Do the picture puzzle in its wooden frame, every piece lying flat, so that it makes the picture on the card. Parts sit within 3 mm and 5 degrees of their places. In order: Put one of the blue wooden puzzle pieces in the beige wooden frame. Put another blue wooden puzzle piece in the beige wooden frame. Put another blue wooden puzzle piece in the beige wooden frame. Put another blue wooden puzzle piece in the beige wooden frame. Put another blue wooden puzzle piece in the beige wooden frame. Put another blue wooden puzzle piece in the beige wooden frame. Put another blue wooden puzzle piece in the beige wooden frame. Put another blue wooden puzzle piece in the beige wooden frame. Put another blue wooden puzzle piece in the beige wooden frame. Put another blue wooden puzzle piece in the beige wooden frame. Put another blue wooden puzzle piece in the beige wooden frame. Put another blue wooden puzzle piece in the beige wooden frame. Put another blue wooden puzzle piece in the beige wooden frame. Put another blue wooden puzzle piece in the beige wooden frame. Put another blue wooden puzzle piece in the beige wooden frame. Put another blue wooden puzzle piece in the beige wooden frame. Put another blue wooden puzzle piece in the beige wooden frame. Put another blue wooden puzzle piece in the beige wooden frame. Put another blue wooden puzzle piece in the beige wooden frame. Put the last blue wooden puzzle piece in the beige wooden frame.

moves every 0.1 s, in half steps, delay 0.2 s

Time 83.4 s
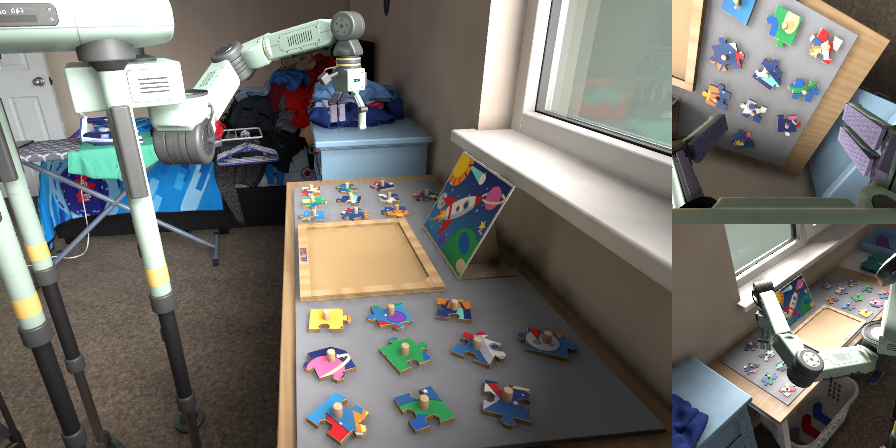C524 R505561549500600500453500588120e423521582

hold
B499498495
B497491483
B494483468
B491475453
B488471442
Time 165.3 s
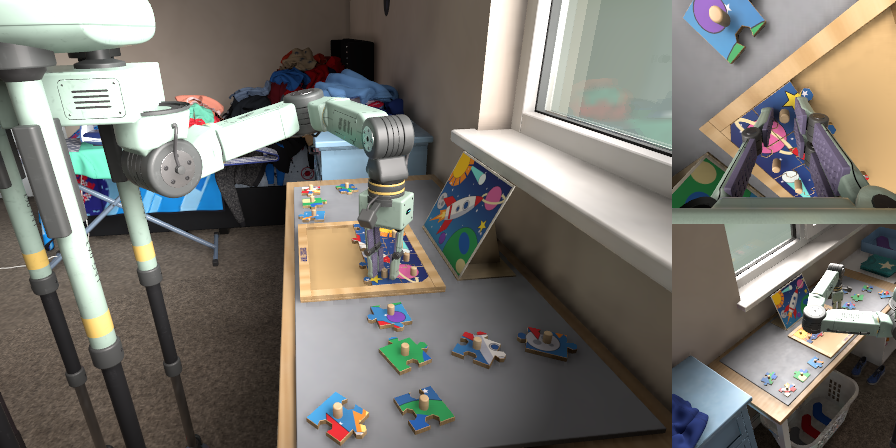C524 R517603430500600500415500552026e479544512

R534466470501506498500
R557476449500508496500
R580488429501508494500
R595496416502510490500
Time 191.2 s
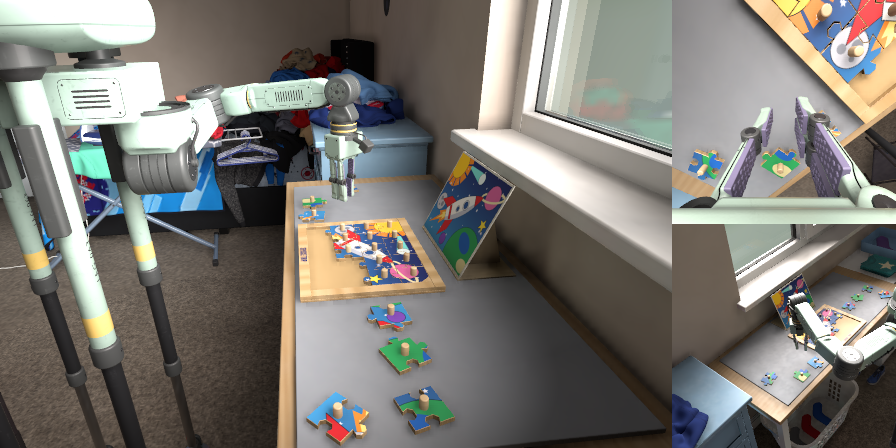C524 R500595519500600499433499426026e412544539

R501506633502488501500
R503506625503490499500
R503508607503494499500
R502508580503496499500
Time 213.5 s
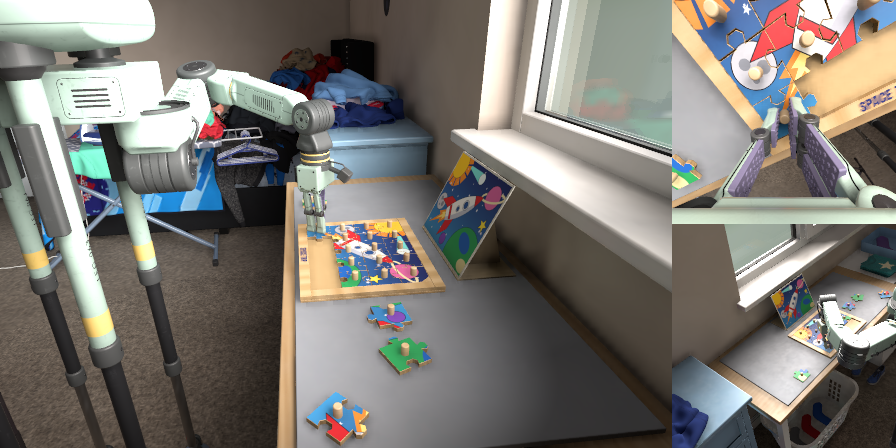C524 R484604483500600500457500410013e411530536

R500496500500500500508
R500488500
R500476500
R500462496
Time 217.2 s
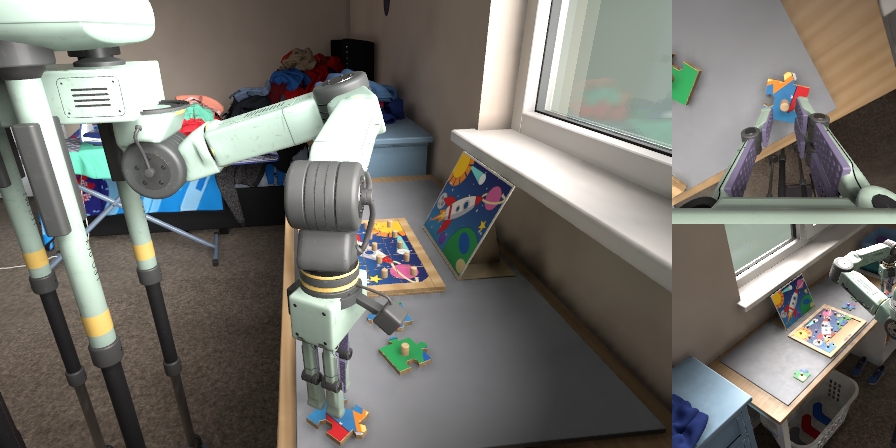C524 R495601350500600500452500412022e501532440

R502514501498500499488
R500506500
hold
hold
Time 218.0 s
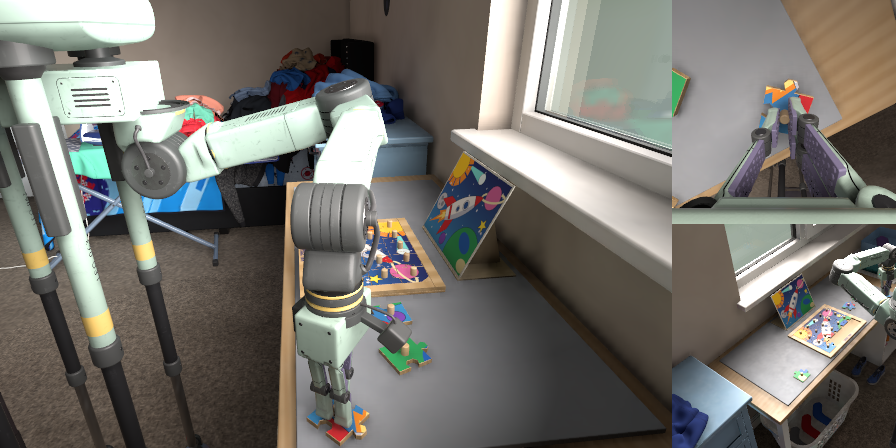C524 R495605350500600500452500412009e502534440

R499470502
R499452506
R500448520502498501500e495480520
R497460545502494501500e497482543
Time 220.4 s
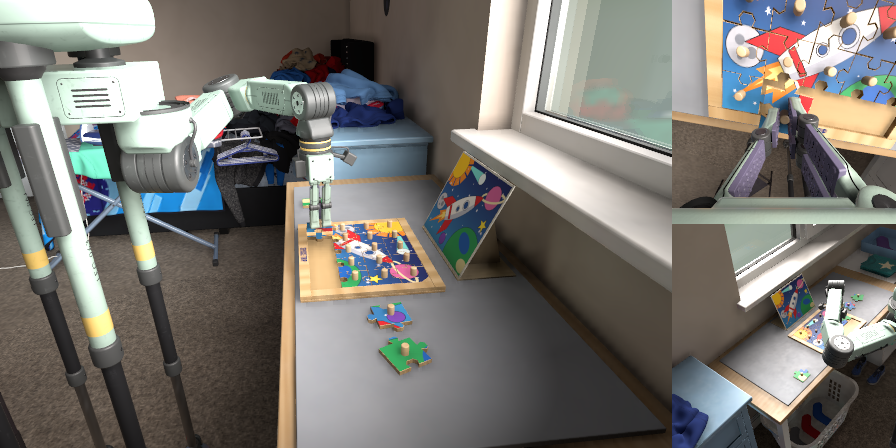C524 R485595469500600499530499405009e427538537

R500524500
R500512500
hold
hold
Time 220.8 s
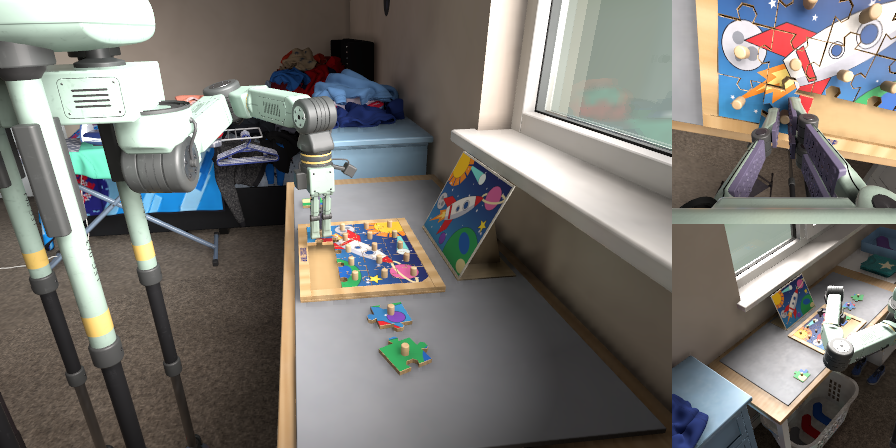C524 R485601469500600500530500405009e426541538

hold
R500500500500496500500
R500504500500494500500
R500508500500494500500
R500510500
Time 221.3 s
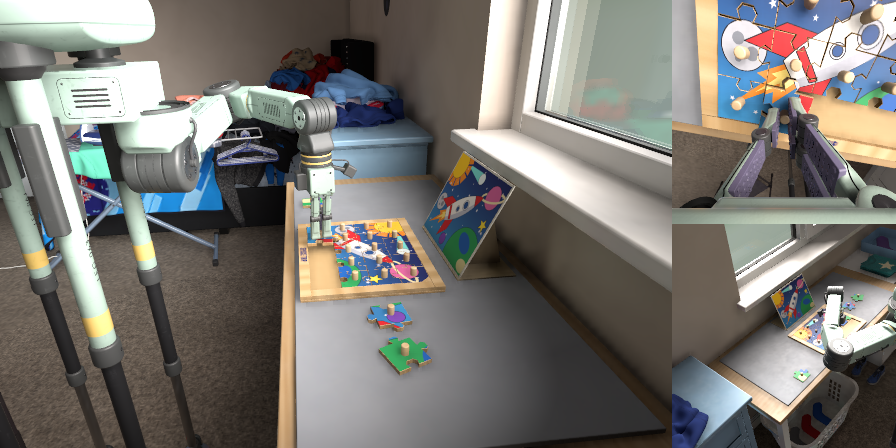C524 R486601469500600500532500405009e426541538

R500510500
R500510500
R500508500
hold
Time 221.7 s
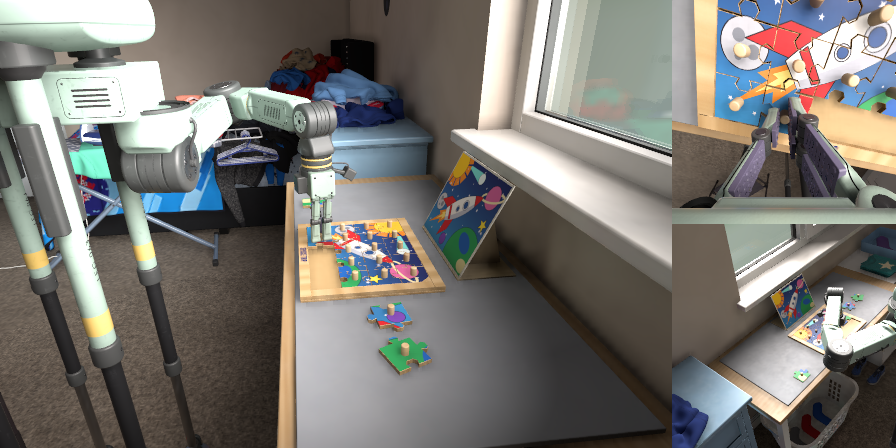C524 R485603469500600500534500406009e426542538

hold
R500502500500500500509
hold
hold
hold
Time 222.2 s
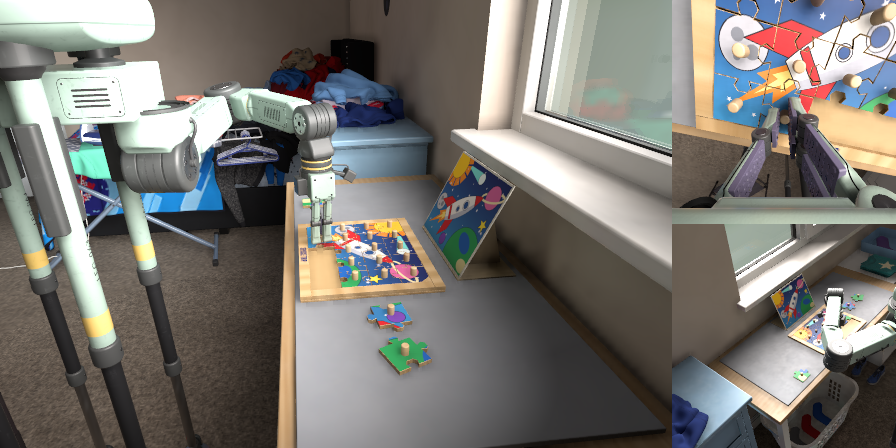C524 R485604469500600500534500406009e426542538

R500498500500500500508
R500494500
R500484500
R502472496
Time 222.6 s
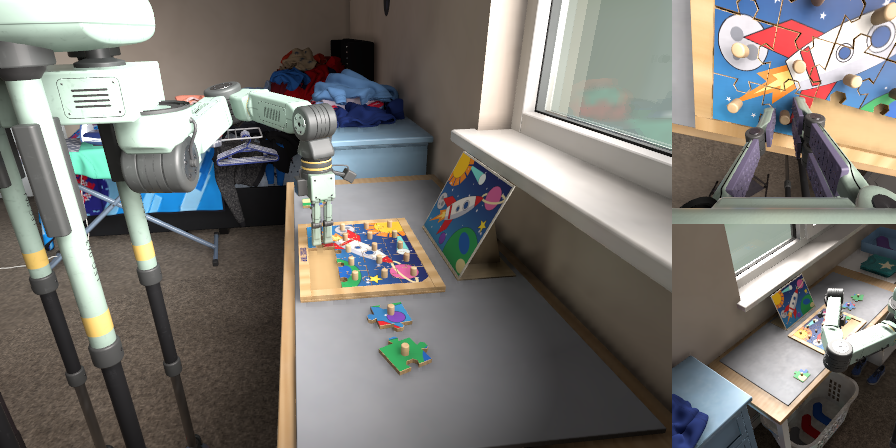C524 R485604469500600500534500406022e426542538

R506466487
R513468468
R524474445
R534484419500502500500
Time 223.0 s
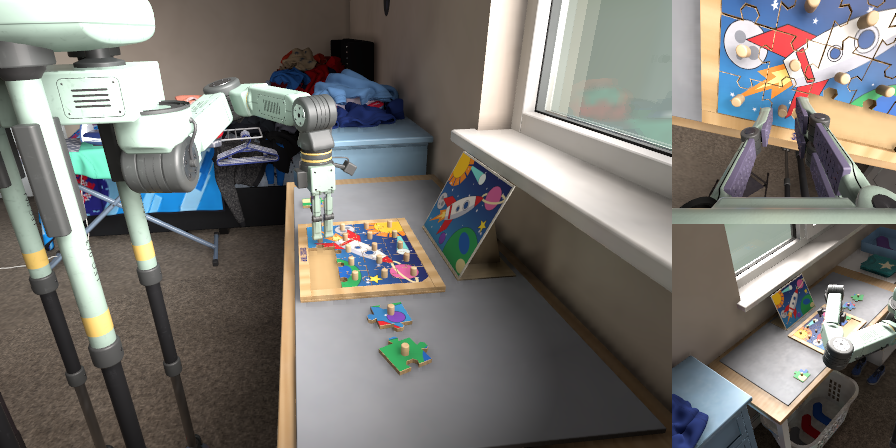C524 R486598467500600500534500406027e430538536

R543492399
R546498389e629478437
R548500383e629486423
R551500378
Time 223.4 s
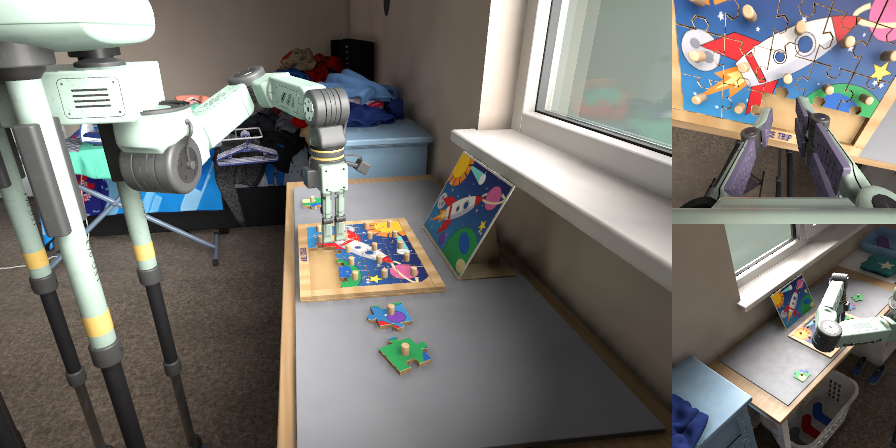C524 R493595452500600500533500406027e448533530

R549502382
R549504382498502499500
R546506389
R541508402
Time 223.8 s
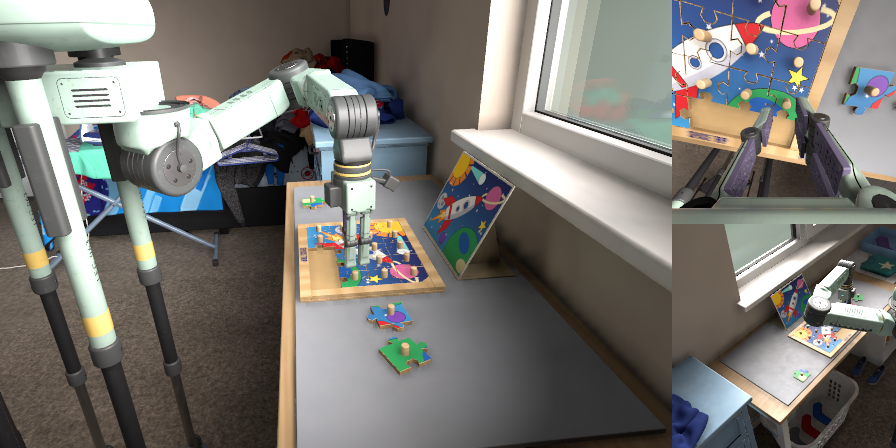C524 R504595426500600500533500406027e475529511

R532510427499500497500
R520508452
R513506473
R507502490
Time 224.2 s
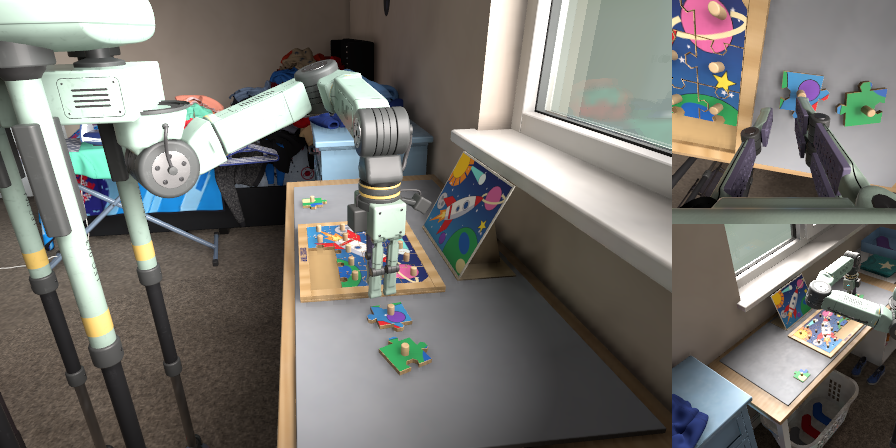C524 R513597404500600501532501405027e491529490

hold
hold
hold
R507508503
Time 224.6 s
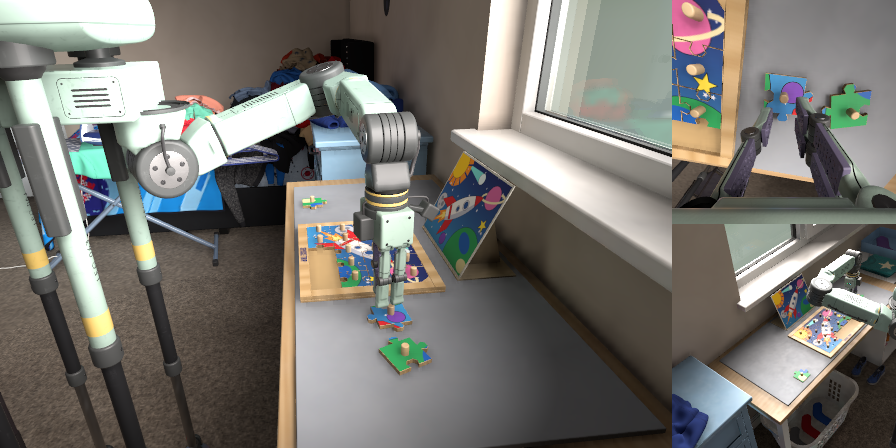C524 R514597401500600500532500405027e491530489

R514518504500500500496
R515528505
R512534503500500500494
R505528503
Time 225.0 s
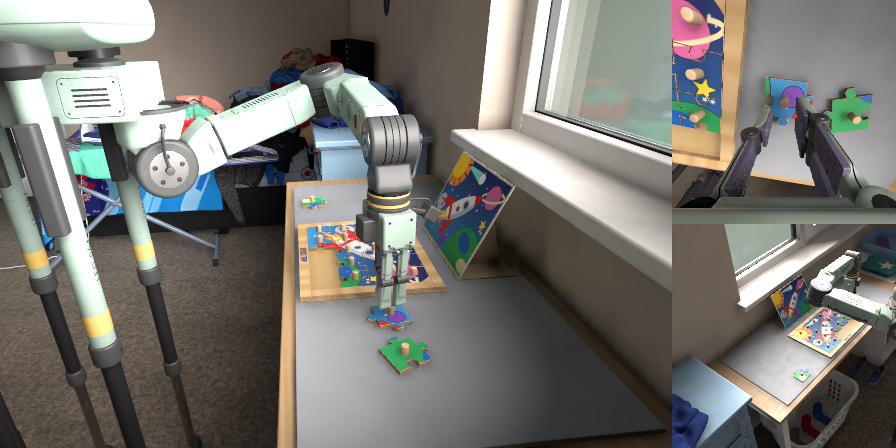C524 R516599402500600500532500405025e491531489

R502518501500500500488
R500508500
hold
hold
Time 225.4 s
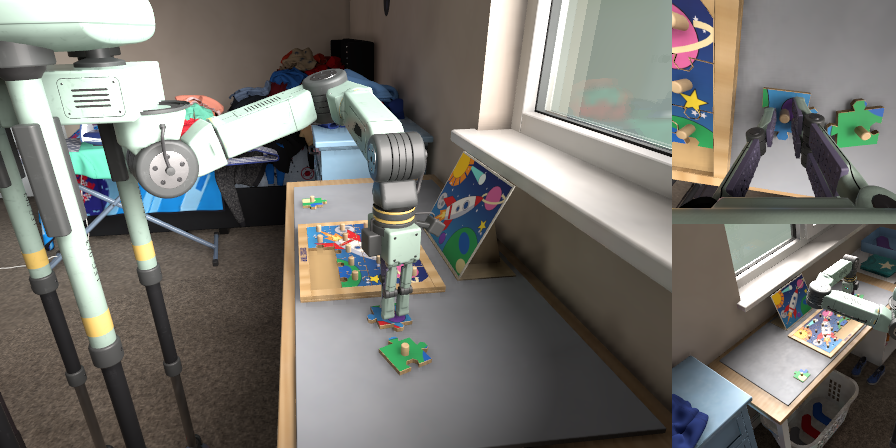C524 R517605402500600500532500405016e492533489

hold
R500500500500500500497
R500500500500500500497
R502496501e501506503
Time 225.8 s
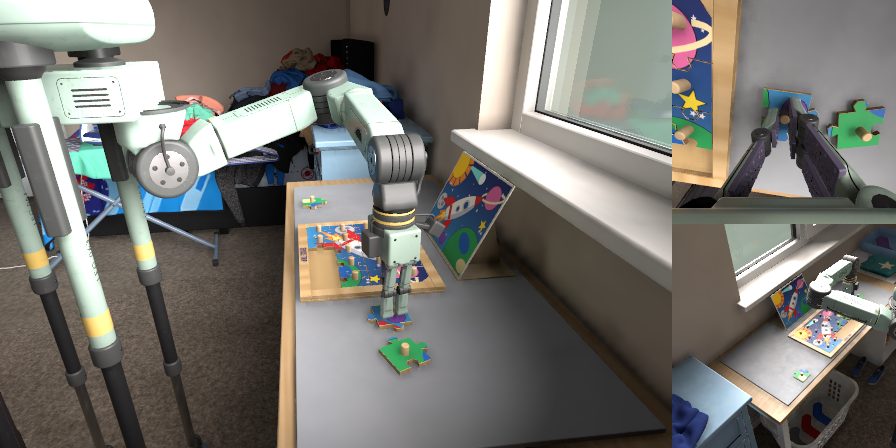C524 R517605402500600500532500405010e492533489

R500490500500502500500
R499480502500504500500
R498470504500510500500
R495464511500528500500
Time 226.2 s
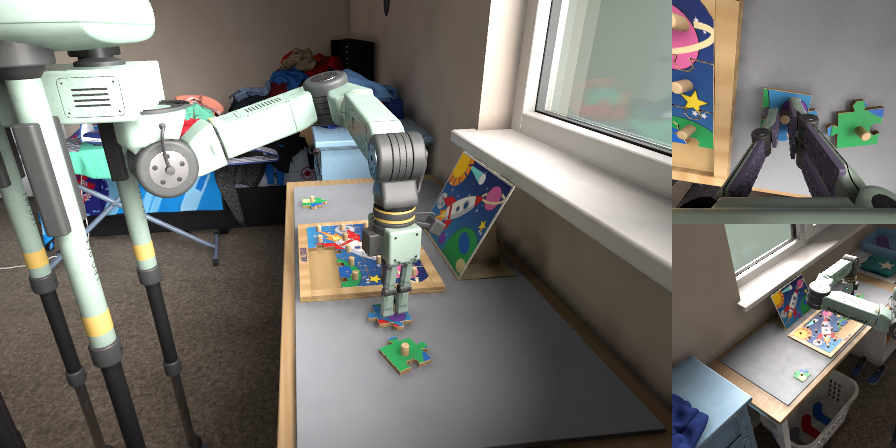C524 R517604403500600500531500405009e492533489

R489464519500548500500
R483468527500570500500
R479476535500586500500
R475486544500590500500
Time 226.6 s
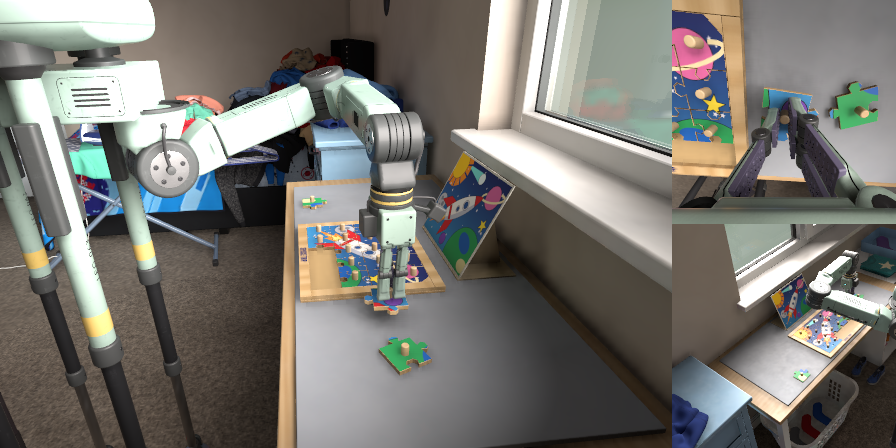C524 R515596406500600500504500400009e489532493

R471494553502592501500
R468498558502592501500e470534554
R467500562500592500500
R463500564500592500500
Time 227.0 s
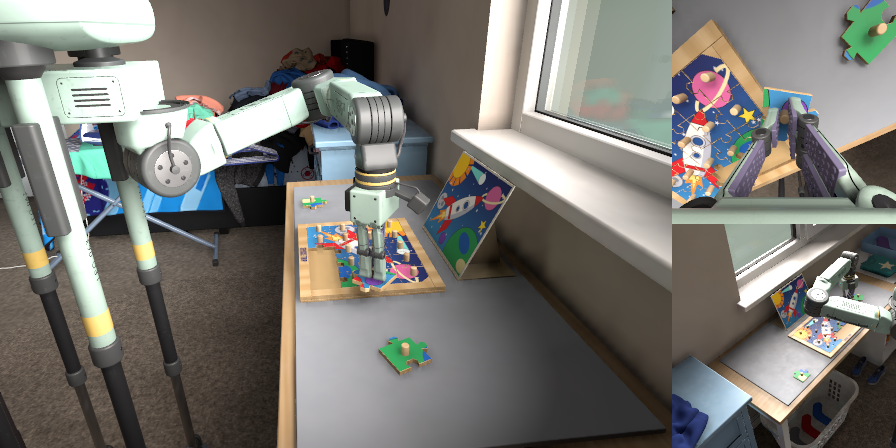C524 R510593416501600500440500420009e483537504

R462500566502596501500
R463500564502596501500
R464502563501594503500e442514552
R463502564501594503500e435502549
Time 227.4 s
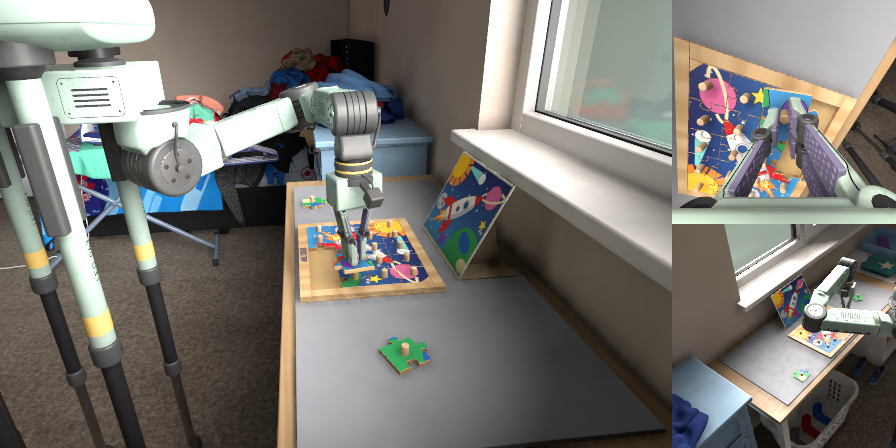C524 R503593428501600499405501469009e476542514

R466500563502594501500e434504546
R467500560502594501500e431496543
R467500555502596501500e436508538
R472504545502592501500e444504529
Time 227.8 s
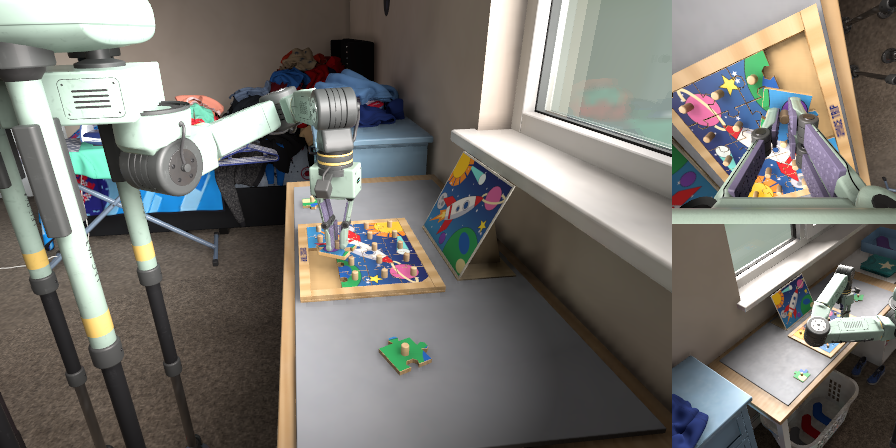C524 R495593442501600499407501538009e462545525

R479510539502590501500e451506524
R484518530502574501500e466518515
R489522519500554500500e477528511
R493524510500534500500e489528506
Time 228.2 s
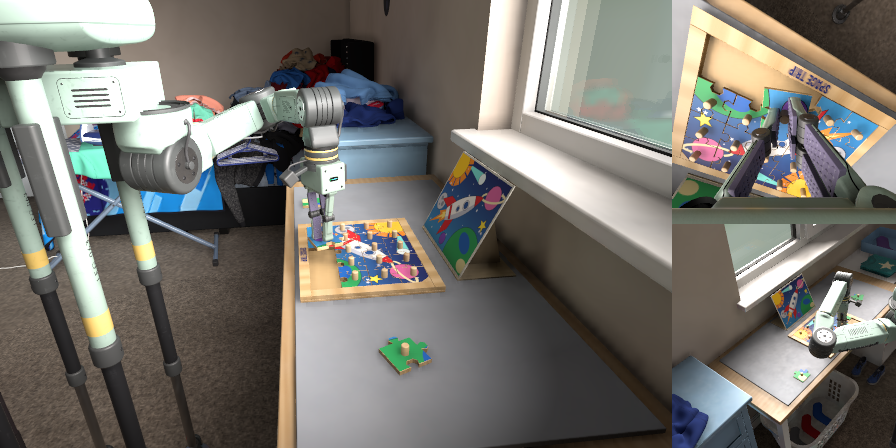C524 R489594452501600500454500589009e448546532

R497524505502514501500e496518505
R499520502
R500512500500500500500
hold
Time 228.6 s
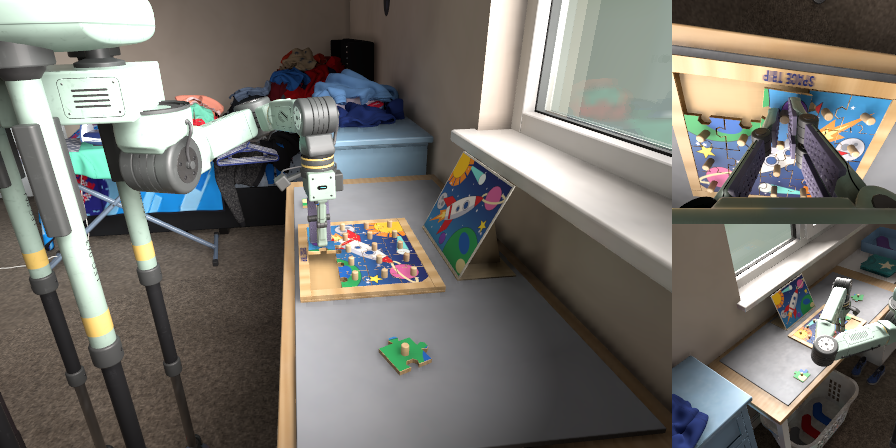C524 R487599455500600500480500598009e445552534

hold
hold
R500500500500498500500
R500504500500492500500
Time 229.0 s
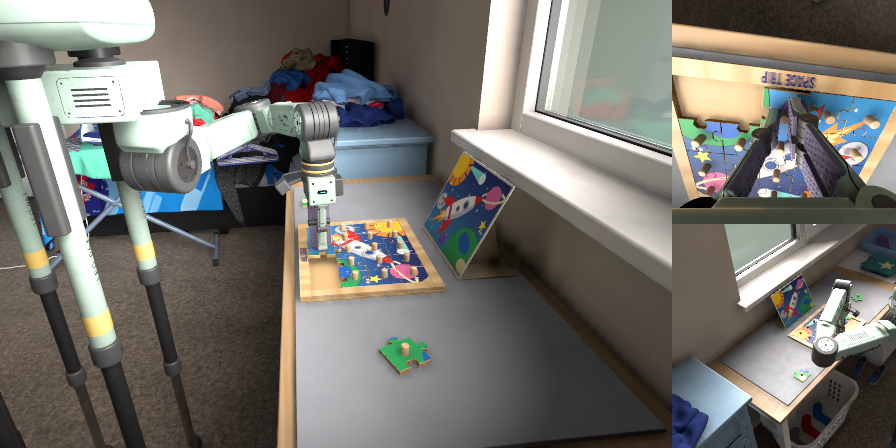C524 R487601455500600500480500598009e445553534

R500508500500490500500
R500510500
R500510500
R500510500
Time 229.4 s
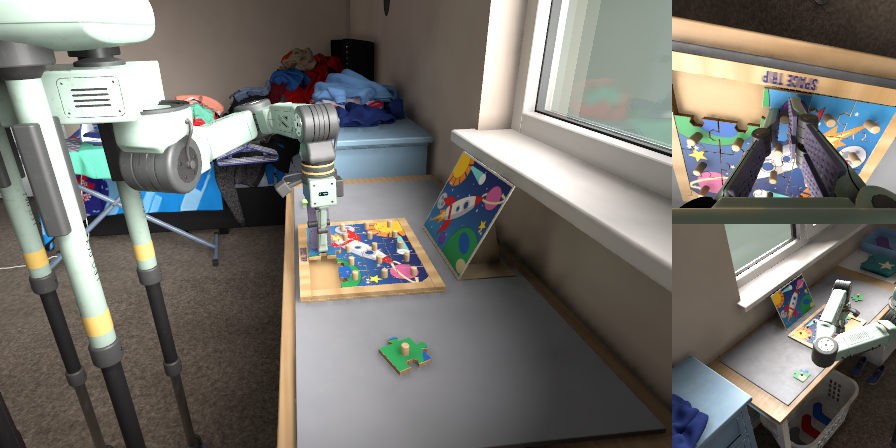C524 R487602455500600500475500597009e445553534

R500508500
hold
hold
R500500500
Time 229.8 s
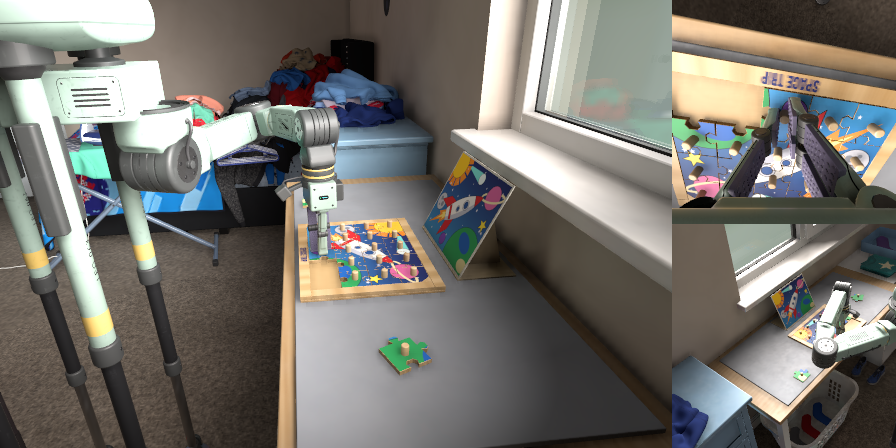C524 R487604455500600500475500597009e445554534

hold
hold
hold
R500500500500500500509
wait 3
R500498500500500500508
R500496500
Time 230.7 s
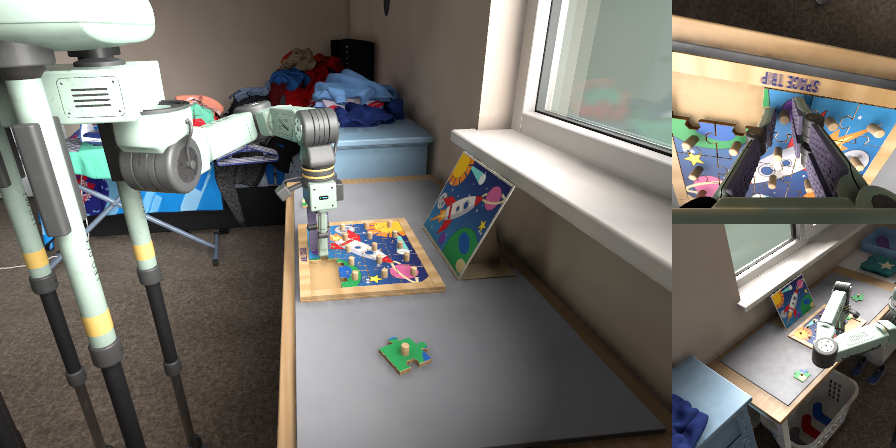C524 R487604455500600500475500597019e445554534

R500488500
R500478500
R503468495
R509462480
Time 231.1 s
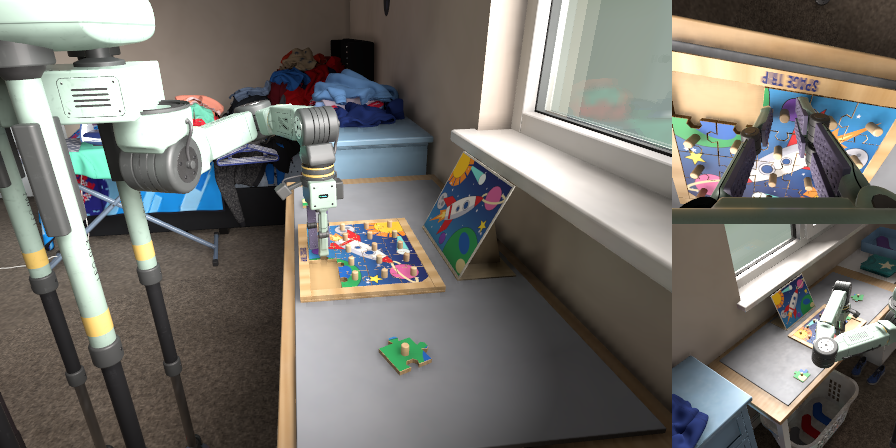C524 R487602455500600500475500597027e445552534

R520462458500498500500
R531470433500496500500
R540478410500496500500
R547488396500494500500
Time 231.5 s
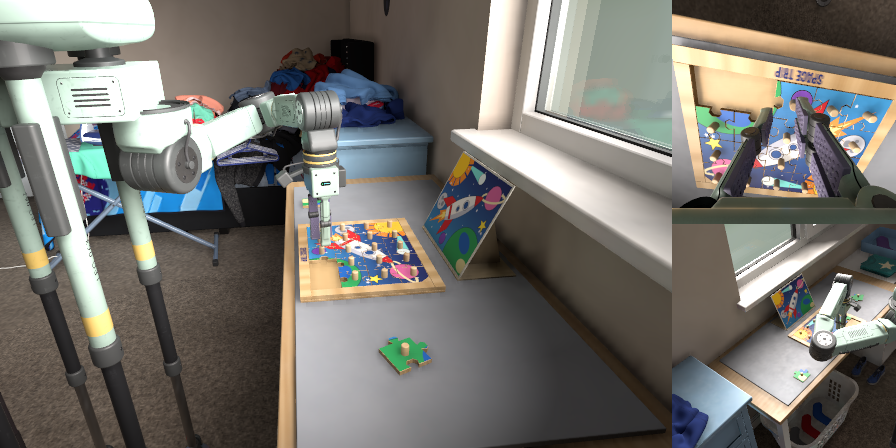C524 R489595451500600500474500597027e451548531

R552496385500492500500
R555500378498492499500
R555500378498492499500
R554502380498492499500
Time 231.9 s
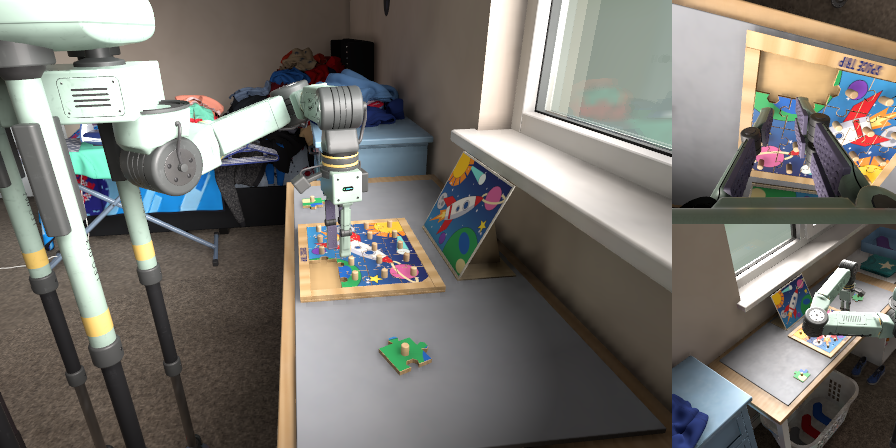C524 R499592429500600501470499595027e474540515

R553506381499492497500
R553512381499492497500
R550516389499494497500
R545520404498494499500
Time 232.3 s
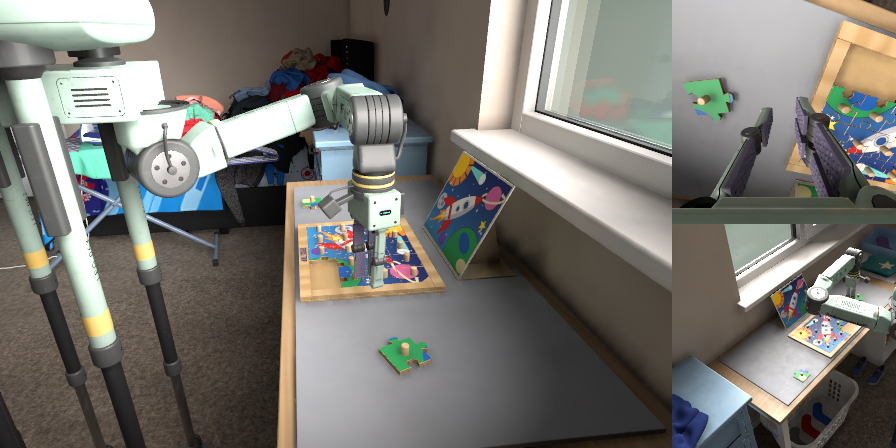C524 R512592400499600501464499593027e496537484

R535520426
R525516452
R515512472497498496500
hold
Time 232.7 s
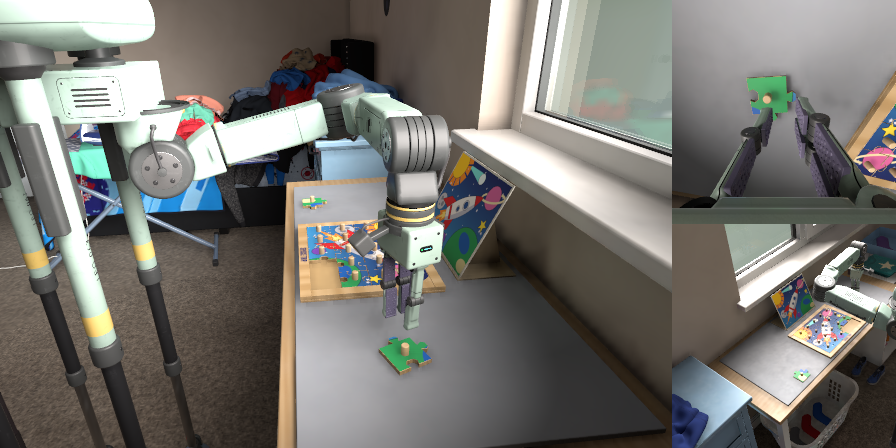C524 R521596381499600501460499592027e501539467

hold
R501500503500500500500
R500500500
hold
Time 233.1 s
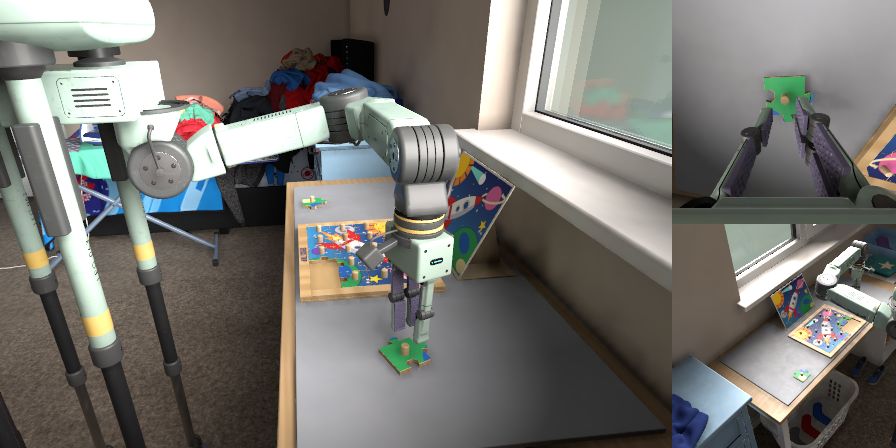C524 R522597378500600500459500591027e502539466

R498504499
R493512497
R489520495500500500496
R489528495
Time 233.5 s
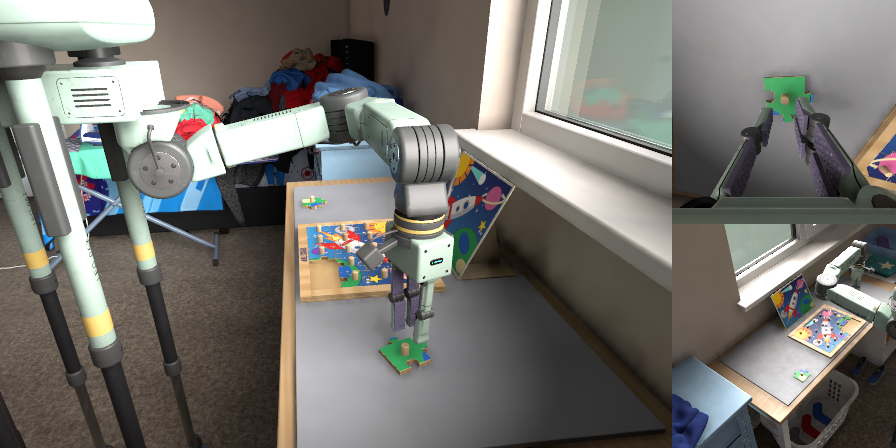C524 R522598378500600500459500591027e502540466

R491530496500500500494
R494524499
R497516501500500500488
hold
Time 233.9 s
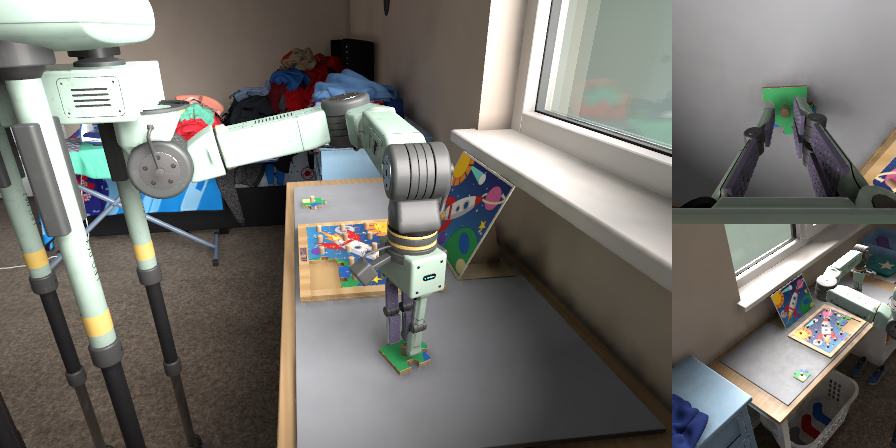C524 R520604377500600500459500591019e502542466

R500502500
hold
hold
R500500500500500500497
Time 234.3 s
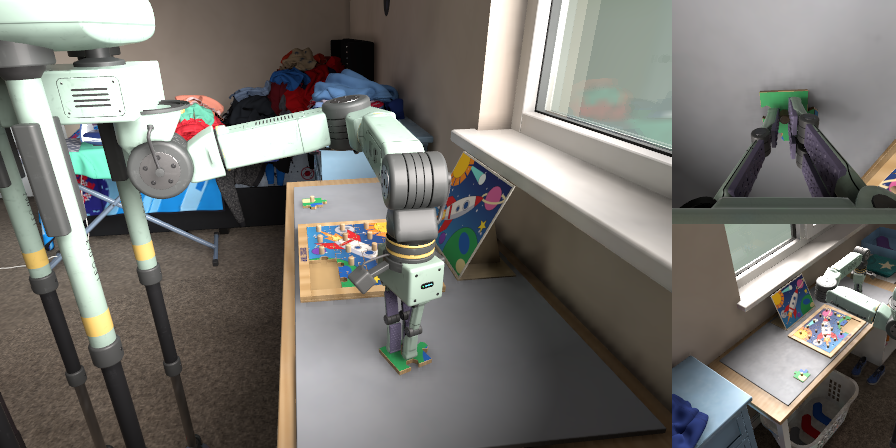C524 R519605377500600500459500591010e502543466

R500496500
R500486500
R500470500
R498452504500502500500
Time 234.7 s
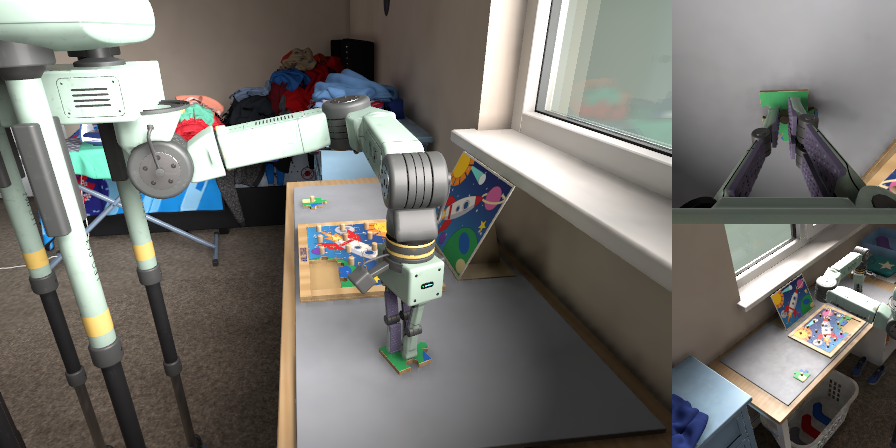C524 R519604377500600500459500591009e502542466

R492448516
R482460538500506500500
R471478562500510500500
R458490589500514500500
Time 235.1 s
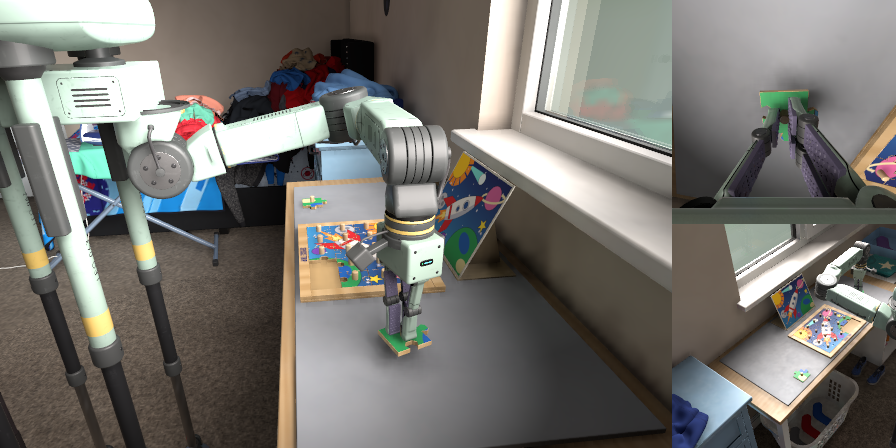C524 R518595380500600500461500592009e500537470

R450498607500518500500
R444502619502520501500
R442500619501522503500
R441500620501522503500e429526614
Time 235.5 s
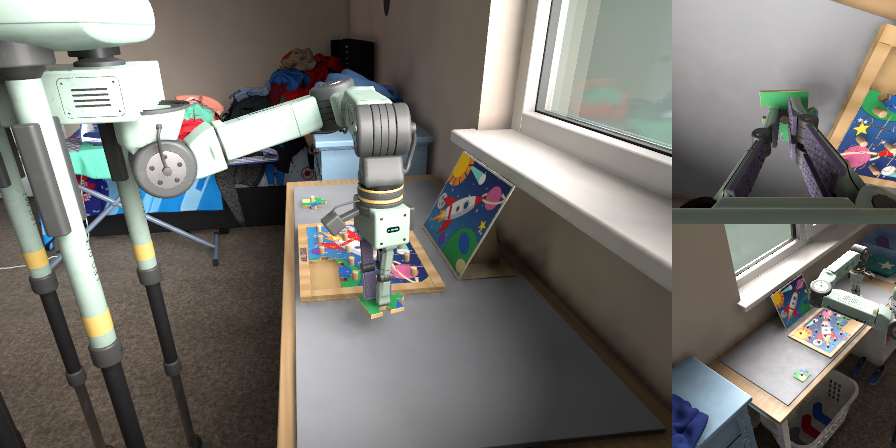C524 R509593400501600499472501596009e492537492

R442502619501522503500e419528608
R445502613501520503500e410524597
R451502601502516501500e410522584
R463502578502512501500
